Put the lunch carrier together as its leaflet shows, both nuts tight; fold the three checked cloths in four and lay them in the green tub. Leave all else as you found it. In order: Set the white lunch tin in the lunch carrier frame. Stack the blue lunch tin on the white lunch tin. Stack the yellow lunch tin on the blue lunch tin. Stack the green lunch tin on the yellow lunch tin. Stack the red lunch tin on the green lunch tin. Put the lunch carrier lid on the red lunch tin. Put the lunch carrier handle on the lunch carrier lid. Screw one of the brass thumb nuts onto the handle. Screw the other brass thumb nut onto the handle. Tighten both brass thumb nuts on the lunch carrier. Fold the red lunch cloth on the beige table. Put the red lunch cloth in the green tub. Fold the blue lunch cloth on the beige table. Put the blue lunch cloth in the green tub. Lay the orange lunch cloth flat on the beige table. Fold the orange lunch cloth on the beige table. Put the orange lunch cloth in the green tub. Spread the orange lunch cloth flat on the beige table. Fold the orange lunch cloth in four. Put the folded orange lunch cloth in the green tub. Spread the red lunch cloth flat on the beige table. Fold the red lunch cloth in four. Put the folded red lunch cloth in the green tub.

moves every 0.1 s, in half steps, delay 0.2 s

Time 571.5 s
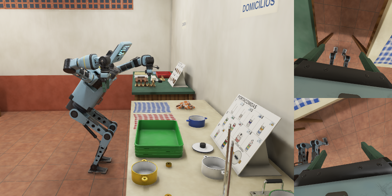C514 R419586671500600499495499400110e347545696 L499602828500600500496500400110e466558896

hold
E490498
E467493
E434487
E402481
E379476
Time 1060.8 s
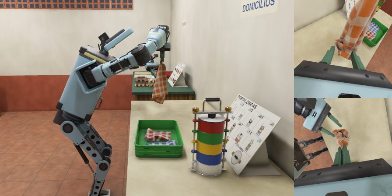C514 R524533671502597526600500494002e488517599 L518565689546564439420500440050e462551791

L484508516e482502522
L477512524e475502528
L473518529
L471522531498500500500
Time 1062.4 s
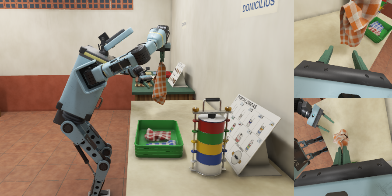C514 R524533671502597526600500494002e488517599 L506590702556553436425500434060e442567806

L500500500
hold
hold
hold
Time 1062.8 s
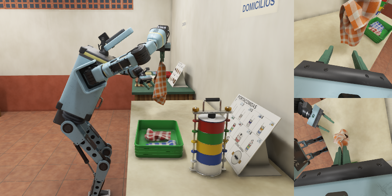C514 R524533671502597526600500494002e488517599 L506590702556553436425500434060e441568806

hold
hold
hold
hold
hold
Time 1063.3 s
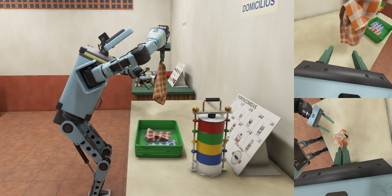C514 R524533671502597526600500494002e488517599 L506590702556553436425500434060e441568806

hold
hold
hold
hold
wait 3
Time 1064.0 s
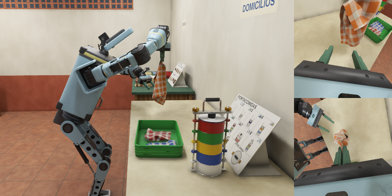C514 R524533671502597526600500494002e488517599 L506590702556553436425500434060e441568806

hold
hold
hold
hold
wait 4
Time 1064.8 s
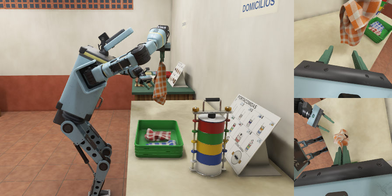C514 R524533671502597526600500494002e488517599 L506590702556553436425500434060e441568806

hold
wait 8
R500500500500502500500 L502498500
R500500500500506500500 L502498498500498496476
R500500500500510500500 L504496496503496492500
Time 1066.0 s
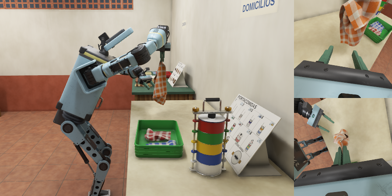C514 R524533671502597526600500493002e488517599 L506590702556553436425500434060e441568806

R500500500500514500500 L507494495503496490500
R500500500500518500500 L507492495503496486500
R500500500500522500500 L509492495504496484500
R500498500500522500500 L509490495504494484500e509506493
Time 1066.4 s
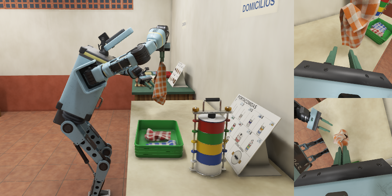C514 R524533671504597525599500483002e488516598 L507589701562550439427508432036e442570805

R500498500500522500500 L509490495504494484500
R500500502500522500500 L509490493504494484500
R500500502500522500500 L509490493506494484500
R500500500500522500500 L509488495506494484500
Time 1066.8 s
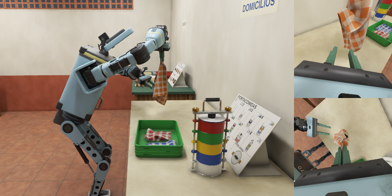C514 R524532671508597524595500468002e487516598 L509587700569544443431517430036e443571804

R500500498500522500500 L509488495504494484500
R500500500500522500500 L509490493504494484500
R500500500500522500500 L509490493504496484500
R500500500500520500500 L509488495504494482500
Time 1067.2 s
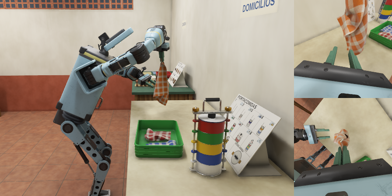C514 R524532671513597523587500451002e486514597 L511584699577537448437528428036e446575800

R500500500500520500500e494490497 L507490495504494482500
R500500500500522500500 L507490495504494484500
R500500500500522500500 L507488495506494484500
R500500500500522500500 L509490495506494484500
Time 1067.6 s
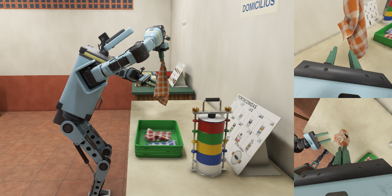C514 R524532671516597521579500439002e486513597 L513582698582529452444537426036e447578798

R500498500500522500500 L509490495504496484500
R500500500500520500500 L507490493504496484500
R498500500500516500500 L507488493504494484500
R500500500500510500500 L507488495504494484500
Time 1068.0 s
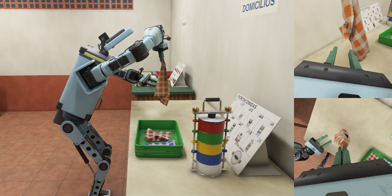C514 R524532671519597518568500427002e485512597 L514580697587521456451546426036e449581795

R500500500500506500500 L507490495504494484500
R500502500500504500500 L507492495503494486500
L505492494503496488500e509504489
L504494496503498490500
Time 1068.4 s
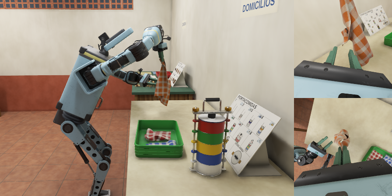C514 R524533671520597516562500422002e485511598 L516577695591511461461554425036e451586791

L504496498503498494500
R500498500
L500498500
hold
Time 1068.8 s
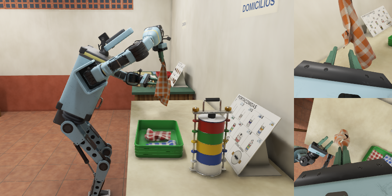C514 R524533671520597516562500422002e485511598 L517576694592507462465557426036e452586790

hold
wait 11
L507502495500500500494
L517502490
L526502487
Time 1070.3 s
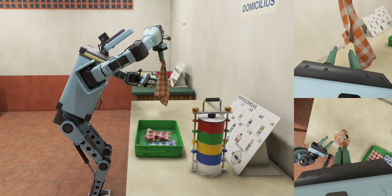C514 R524532671520597516562500422002e485511598 L517576694592507462465557426035e452586790

L532502485
L536502482
L536502480
L532502481
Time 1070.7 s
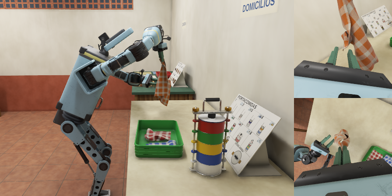C514 R524532671520597516562500422002e485511598 L523577691592507462465557426030e456586786

L528502487500500500488
L519502490e511494487
L511502493
hold
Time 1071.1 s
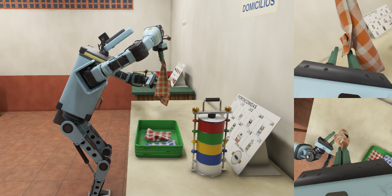C514 R524533671520597516562500422002e485511598 L529577688592507462465557426023e458586782

hold
L500500500500500500482
hold
hold
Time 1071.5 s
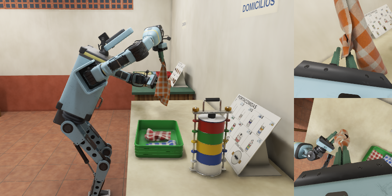C514 R524533671520597516562500422002e485511598 L531577687592507462465557426011e459586781

hold
hold
hold
hold
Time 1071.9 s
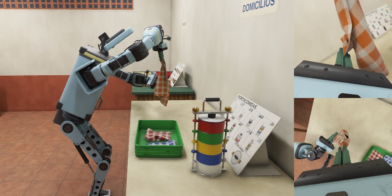C514 R524533671520597516562500422002e485511598 L531577687592507462465557426002e459586781

hold
R502502498498498500500 L502498502502500502500
R504504496498496500500 L504498504504500504500
R509508495496494500500 L508496505507502507500
R515510491496490500500 L511496507511502511500
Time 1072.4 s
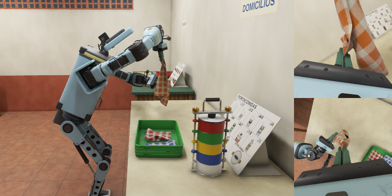C514 R524533670520597516563500422002e485511598 L531577687592508462465557426002e460585781

R519512490494488499500 L515492510514504516500
R521514488492486497500 L515492510516504516500
R521516488492484497500 L515490512516504516500
R519516488492484497500 L517492514516502518500
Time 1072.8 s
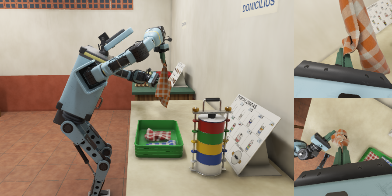C514 R527535669519597514568497426002e486512598 L533576689591518462459560431002e462578783

R522516486492486497500e502502500 L517492512518502518500
R522514486492486499500 L517492512518504518500
R521514488494486499500 L515490512516504518500
R521516488494486497500 L515490514516504518500
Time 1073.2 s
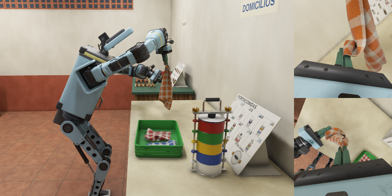C514 R532539666520598510576491436002e487514598 L537574692586536463449563441002e465565784

R521516488492484497500 L515490514516504516500
R521514488492484497500 L515490514516504516500
R521516488492486499500 L515492512518502518500
R522516486492486499500 L515490512518502518500
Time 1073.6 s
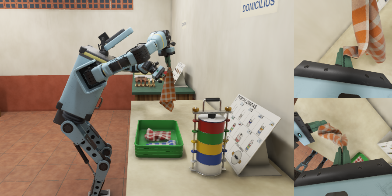C514 R536541663520598507582487445002e487516599 L540572694580549466440562449002e467558784

R522514486492486497500 L515490512516504518500e509458487
R521514488492486497500 L514490516516504516500
R521514488492484497500 L512490515516504516500
R521514488494484499500 L515490514516502518500
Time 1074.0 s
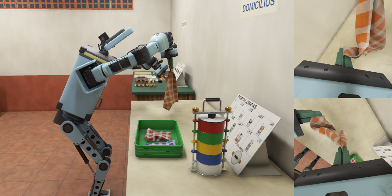C514 R541545660521598503588483456002e489518600 L544570698571565472430559460002e470547780

R522516486494486499500 L515490514518502518500
R522516486492486497500 L513490513518504516500
R521514488492486497500 L515488514516504516500
R521514490492484497500 L514488516516502516500
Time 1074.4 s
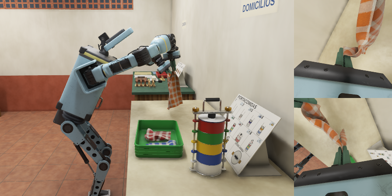C514 R546549657521598501593480468002e489520600 L547568701561576480422554469002e472541775

R521516488492484497500 L512490515516502518500
R521516488492486499500 L513490513516504518500
R521516488492486499500 L515490514518504516500
R521514488492484497500e502500504 L514488516518502516500
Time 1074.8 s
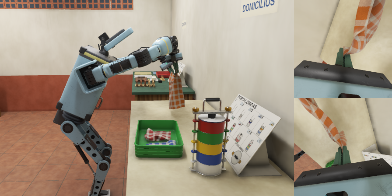C514 R550551655523597498595477479002e490521601 L550566704552584487416548476002e474537770

R522514486494484497500 L512488515516502516500
R522514486494486497500 L512488515516504516500
R522516486492486499500 L512488515516504516500
R521514488492486499500 L515488514516502516500
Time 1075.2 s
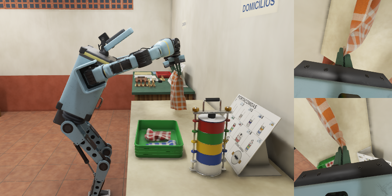C514 R555555652524597495597475492002e491523602 L553563707540592498409539485002e477531758

R521512490494486497500 L513488513516502516500
R517512492494488497500 L509490511515502514500
R511508493496492500500 L505492509509502509500
R506504497498496500500 L503496506506502505500
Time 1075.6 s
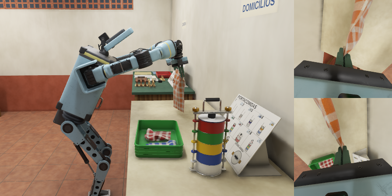C514 R560558649526596492597474504002e491524603 L556560711528596509405529491002e479528745

L502498504
hold
R500500500
hold
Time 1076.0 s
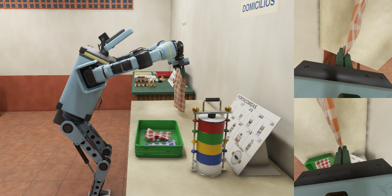C514 R561559649526596492596474507002e492525604 L556559712525596512404526493002e479527743

hold
hold
hold
hold
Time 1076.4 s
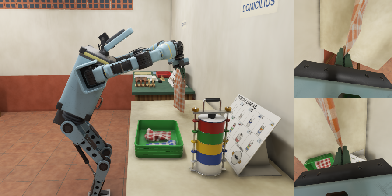C514 R561559649526596492596474507002e492525604 L556559712525596512404526493002e479527743

hold
hold
hold
hold
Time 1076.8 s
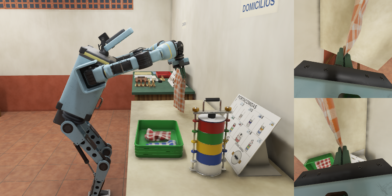C514 R561559649526596492596474507002e492525604 L556560712525596512404526493002e479527743

hold
hold
hold
hold
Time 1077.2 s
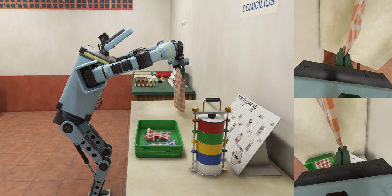C514 R561559649526596492596474507002e492525604 L556560712525596512404526493002e479527743

hold
hold
hold
hold
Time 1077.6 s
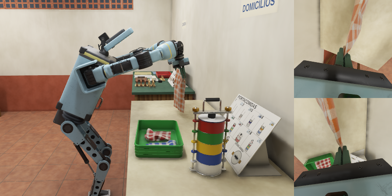C514 R561559649526596492596474507002e492525604 L556560712525596512404526493002e479527743

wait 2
R500506498 L500506500
R498512498 L498512502
R496520496 L498520504
R496528496 L495528506
R493536493 L491536505
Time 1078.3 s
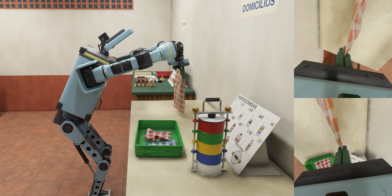C514 R561561649526596492596474507002e492525603 L556561712525596512404526493002e479528744

R489540493 L489540505e499514530
R484538494 L483538504
R480538496 L478536502
R476538496 L476538502
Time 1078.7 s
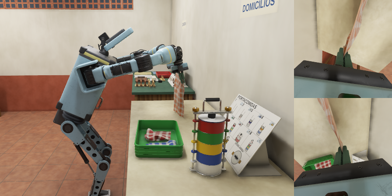C514 R559570647527596492596474507002e492529597 L554570713525596512404526493002e479532751

R472534497e495508469 L474534499
R470534495500500500500e495506473 L472534499
R470532497 L470534499500500500500
R470532497500500498500 L470532499
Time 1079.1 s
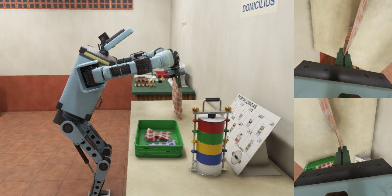C514 R553578647527596492596474507002e491532591 L548578712525596512404526493002e478536758

R470534495 L470534499500500498500
R470532497 L472532499
R470534497500500498500 L470532499500500498500
R468534497 L470534499e494510521
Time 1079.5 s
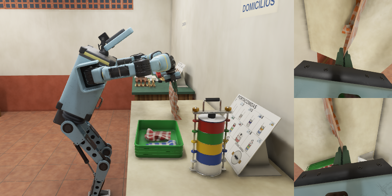C514 R547585646528596492596472507002e490535586 L541585712527596513404528493002e477540763

R468532495500500498500 L470532499500500498500
R470532497 L470530499
R470532497500500498500 L470532499498500498500
R468532497500500496500e494504483 L470532499500500496500
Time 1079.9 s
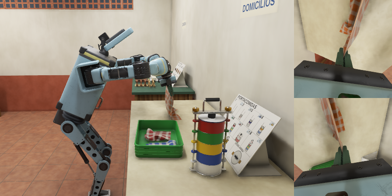C514 R541591645530595492595471507002e490537582 L535592712528595513405529493002e476542767

R468530497500500496500e494506483 L468532499500500496500
R470528497500500496500e495512485 L470528499
R468530497e495514485 L470530499500500498500
R470530497500500496500e495512487 L470530499500500496500
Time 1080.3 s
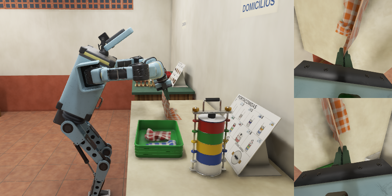C514 R533599645533594492594467507002e488540578 L528599711531594513406532493002e474546772

R468530497500500496500e495512487 L468530499500500496500
R466530496500500496500e497512492 L468530499500500496500
R468530497500500496500 L470530497500502496500
R468532497500500496500 L468532497500502496500
